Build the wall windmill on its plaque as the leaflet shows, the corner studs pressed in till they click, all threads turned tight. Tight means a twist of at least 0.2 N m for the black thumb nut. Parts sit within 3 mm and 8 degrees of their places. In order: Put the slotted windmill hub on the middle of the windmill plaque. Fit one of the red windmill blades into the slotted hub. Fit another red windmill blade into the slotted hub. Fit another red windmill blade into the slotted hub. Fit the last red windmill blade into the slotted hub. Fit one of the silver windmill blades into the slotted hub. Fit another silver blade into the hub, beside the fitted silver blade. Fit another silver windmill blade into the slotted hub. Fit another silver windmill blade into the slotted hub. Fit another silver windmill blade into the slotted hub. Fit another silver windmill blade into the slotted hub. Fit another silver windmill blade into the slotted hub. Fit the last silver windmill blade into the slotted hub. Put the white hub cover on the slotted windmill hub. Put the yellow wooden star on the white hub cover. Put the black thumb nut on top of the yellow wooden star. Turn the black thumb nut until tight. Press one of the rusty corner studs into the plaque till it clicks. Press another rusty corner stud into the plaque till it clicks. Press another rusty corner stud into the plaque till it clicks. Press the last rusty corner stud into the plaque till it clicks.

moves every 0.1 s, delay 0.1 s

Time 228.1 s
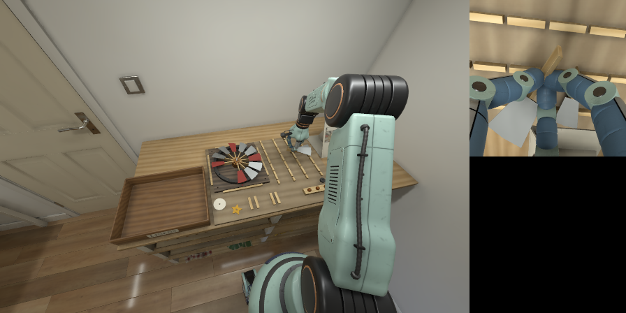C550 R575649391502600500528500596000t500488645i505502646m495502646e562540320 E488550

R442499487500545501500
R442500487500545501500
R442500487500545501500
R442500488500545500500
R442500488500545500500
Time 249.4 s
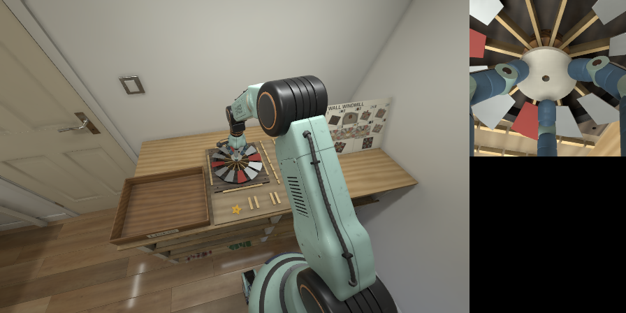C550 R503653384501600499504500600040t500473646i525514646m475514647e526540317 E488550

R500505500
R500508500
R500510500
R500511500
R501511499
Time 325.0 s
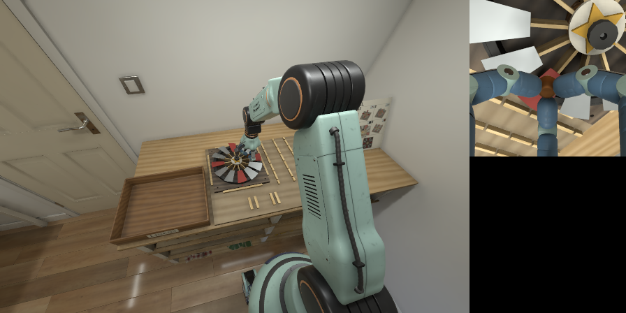C550 R516650381500600504474496596012t500486632i512507632m488507632e534532312 E488550

R446500527501510502500
R445500528502509502500
R446500528502509502500
R448501527501509501500
R448504527501509501500
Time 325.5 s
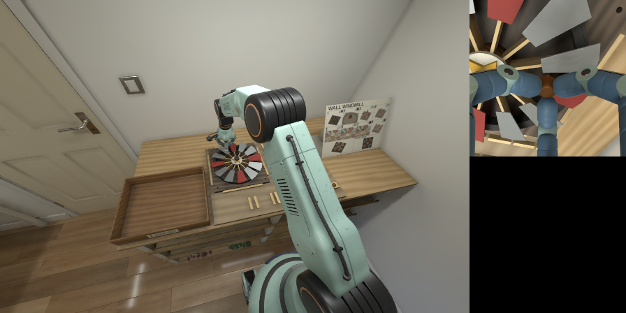C550 R486650397498600506492494600012t500486632i512507632m488507632e520547320 E488550

R450510526501509502500
R462526519501507502500
R478539511501504501500
R490537506
R498524503
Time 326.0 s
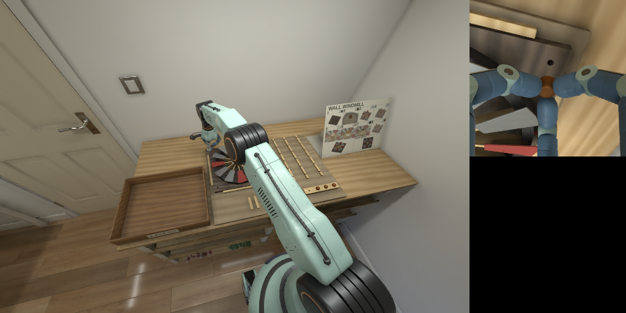C550 R466663406498600506505494600012t500486632i512507632m488507632e508576328 E488550

R500511501i497497498m503497498
Rt500503498i498497498m502497498
R500500500501500501500
hold
hold
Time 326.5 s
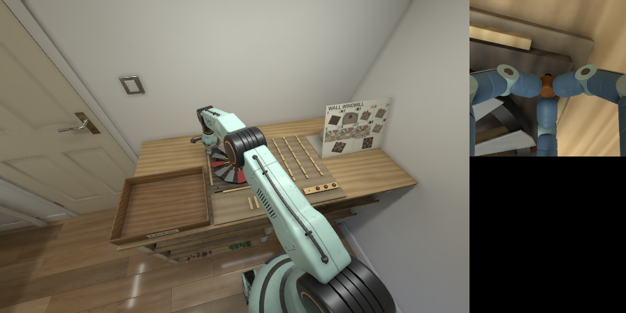C550 R466667407497600508505493600012t500486633i512506632m487507632e507580328 E488550

R501500501499499499500
R502500502
R501501502
R500502501
R500504500
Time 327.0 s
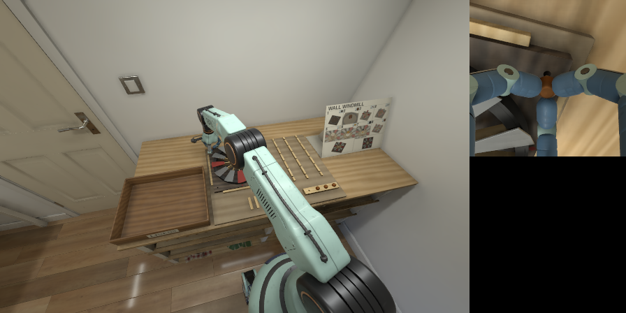C550 R467667407497600507504493600012t500486632i512506632m487507632e507582329 E488550

R500506500
R500509500
R500513500
R500513501i497500499
R501513500t500502499i495498497m504499498
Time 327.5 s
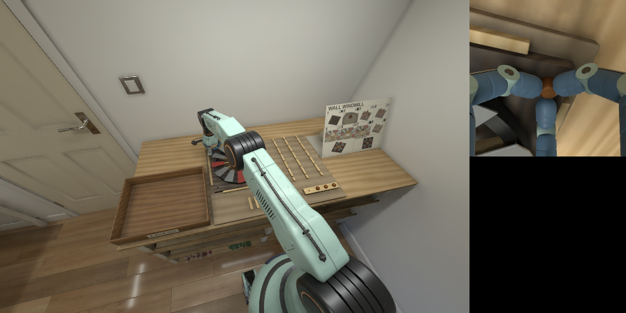C550 R466671408497600507504493600013t500486631i513506632m487506631e507586329 E488550

R501515500m505499498
R501516501t500503500i494498497
R501516501m506498499
R501514500
R501506500
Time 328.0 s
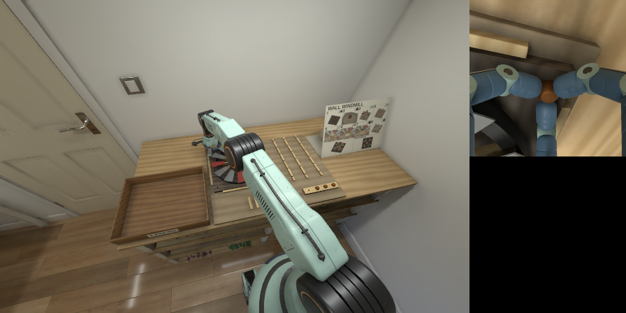C549 R466673408497600507504493600013t500486630i513507630m487507631e507587330 E488550

R501500500i494497499
R501495501
R501492501t500503498
R501493500i493497496m505498496
R500496500i494498496m504498497
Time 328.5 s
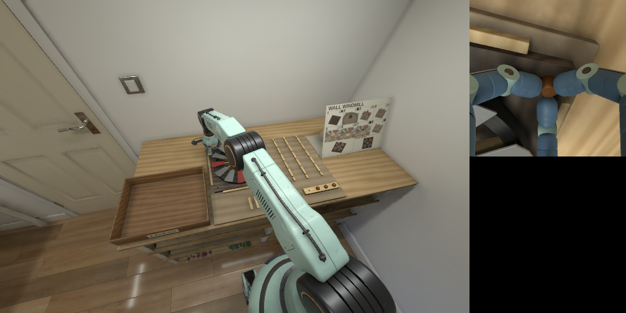C550 R467671407498600507504493600012t500486632i513507633m488506632e507585329 E488550

Ri493497495
hold
Rt500503498i495497496m503498498
Rt500501499i498499499m501499499
Rt500498501i503501502m498501501
Rt500490502i511506503m490506502
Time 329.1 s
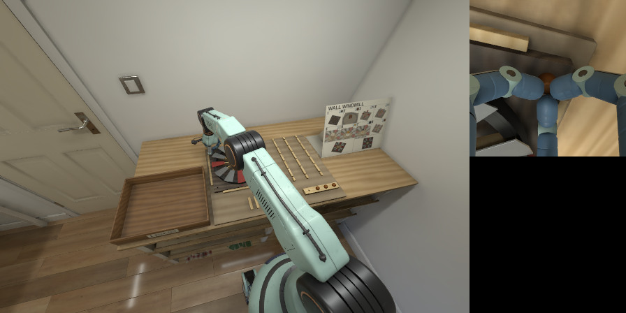C550 R466670408497600507504493600007t500488631i510505630m490505631e507584329 E488550

Rt500490501i509506501
hold
hold
hold
R500500500
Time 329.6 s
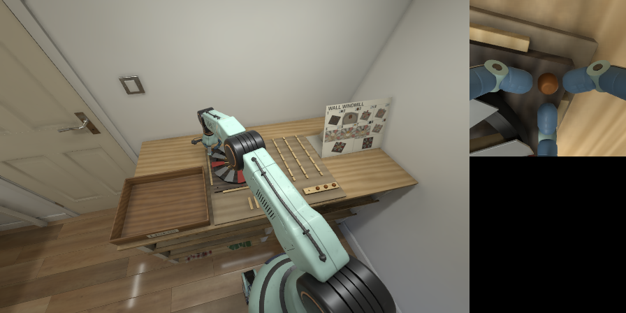C550 R467670407498600507504493600030t500477632i520511633m480511633e507584329 E488550

R500499500
R500497500
R500493500
R500488500
R501479500
R503471498
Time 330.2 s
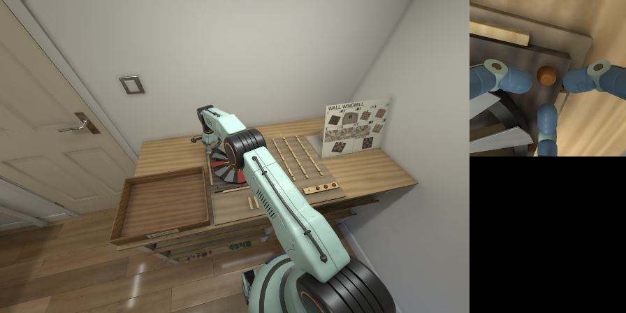C550 R467666407498600507504493600030t500477632i520511633m480511633e507582329 E488550

R516464493499498499500
R531464486499495499500
R544477480499493499500
R553491476499491499500
R557499474499491499500
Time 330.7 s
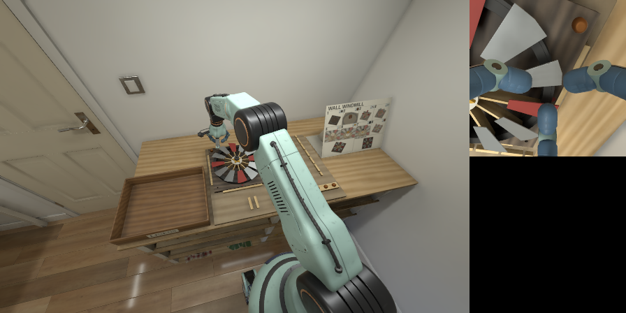C550 R482651401498600506496494600030t500477632i520512633m480511633e515558324 E488550

R556500474499491499500
R556501474499491498500
R556501474499491498500
R556500474499491499500
R556500475498491499500
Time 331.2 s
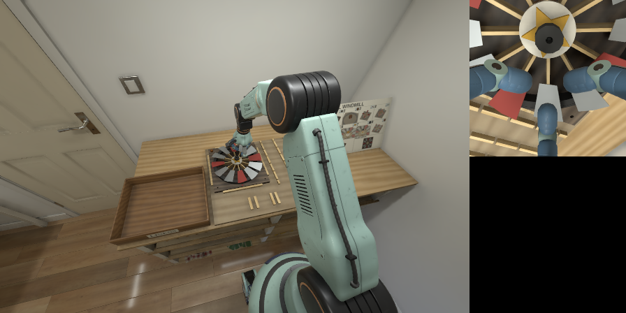C550 R515651385498600505476495597030t500477632i520512633m480511633e533535315 E488550

R557500474498491498500
R557500474499491498500
R555500475499491499500
R556500474499491499500
R556500475499491498500
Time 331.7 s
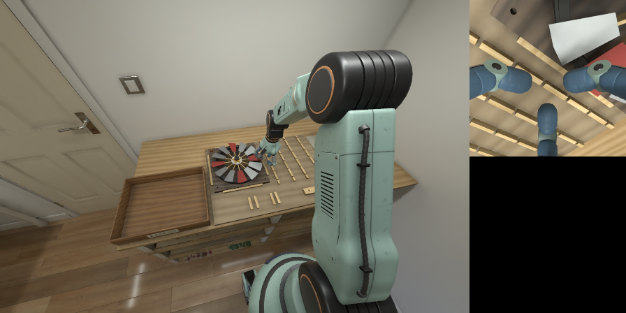C550 R543651372499600503461496592030t500477632i520512633m480511633e545527309 E488550

R556500475499491498500
R555501475499491499500
R556500475499491499500
R557500474498491499500
R555500475499491498500
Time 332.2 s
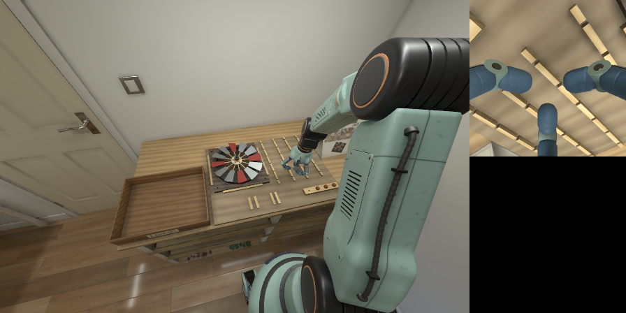C550 R574651358500600502446498584030t500477632i520512633m480511633e558522302 E488550

R556501476499491498500
R554505476499491499500
R544521481499493499500
R531534487499495498500
R516534493
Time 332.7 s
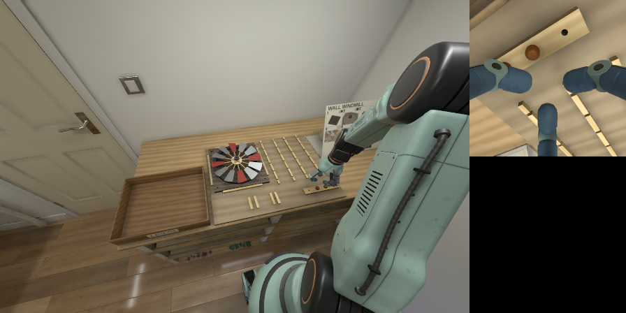C550 R601657345500600501434500575030t500477632i520512633m480511633e572523300 E488550

R505524498
R500512500
hold
hold
hold
R500506500500499501500
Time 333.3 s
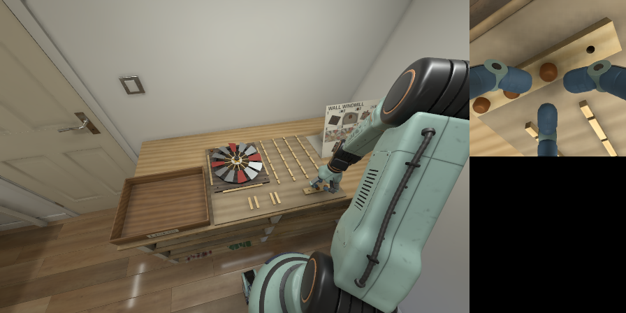C550 R603665344502600500433501574030t500477632i520512633m480511633e577529305 E488550

R500512500
R500514500
R500512500
R500508500
hold
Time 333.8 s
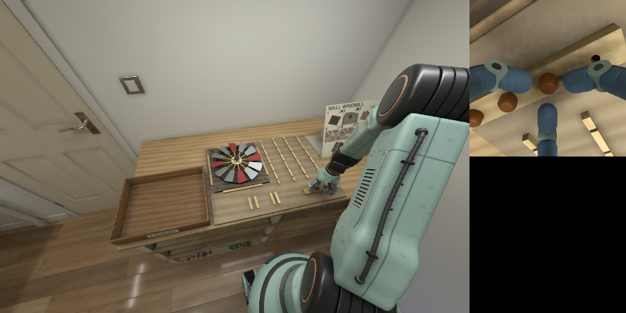C550 R603671344501600500432500573030t500477632i520512633m480511633e579533308 E488550

hold
hold
Rt500505501i496497500m505498500
hold
Rt500505500i496497500m505497500
Rt500504500i495498500m505497500
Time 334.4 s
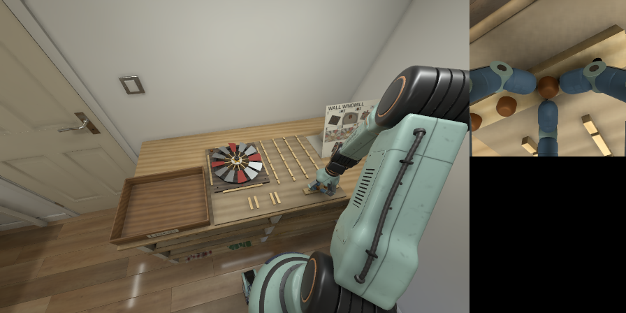C550 R603671344501600500432500573021t500482633i516509633m485509633e579533308 E488550

Rt500504500i495498500m505497500
Rt500504500i495498500m505497500
Rt500504500i495497500m505497500
Rt500501499i498499498m502499498
R500501500499500500500t500502497i495497496m505497496
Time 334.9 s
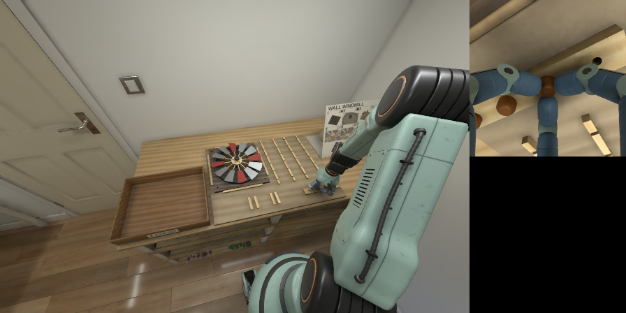C550 R603671344501600500432500573013t500485634i513507634m488507634e579533308 E488550

R500501500t500503497i495497495m505497495
Ri496497497
R500499500t500504498i495497497
R500497500m505497497
R500496500
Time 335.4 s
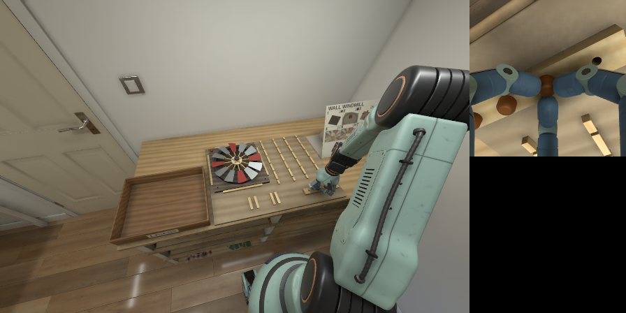C550 R603671344501600499432501573012t500485633i512507632m489507633e579533308 E488550

R500494500
R500491500
R500485500
R500476500
R494467506
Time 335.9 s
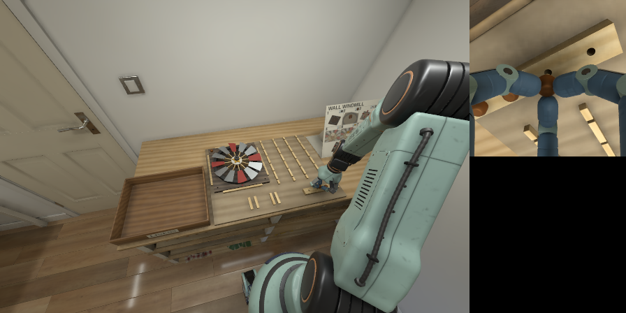C550 R603665344501600499432501573012t500485633i512507633m489507633e578530306 E488550

R485460515500501500500
R473466526500503500500
R463483536500504500500
R457496543500504500500
R455500545500505501500
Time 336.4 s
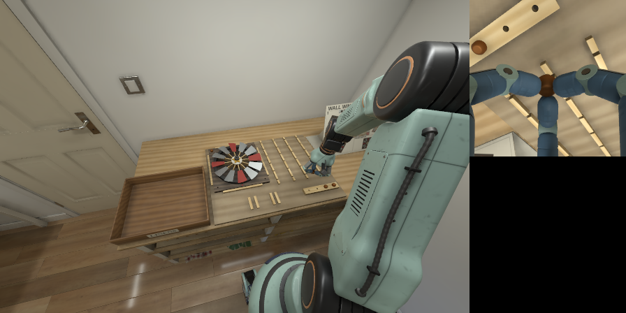C550 R588650359502600499436502577012t500485633i512507633m489507633e566524304 E488550

R455500545500505501500
R456501544500504501500
R456501544501504501500
R456500543501504500500
R456500543501504500500
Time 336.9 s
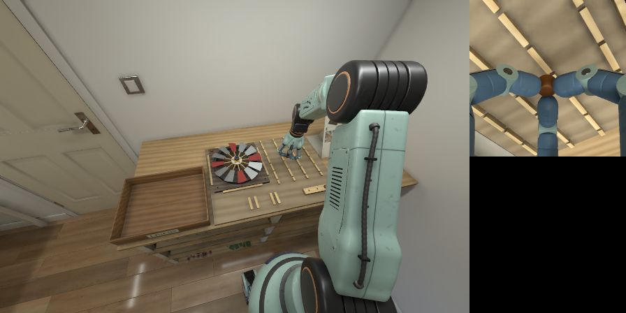C550 R566650381501600499442502582012t500485633i512507633m489507633e557532313 E488550

R456501544501504501500
R456501544501504501500
R456500544500505500500
R456502544500505500500
R456505544501504501500
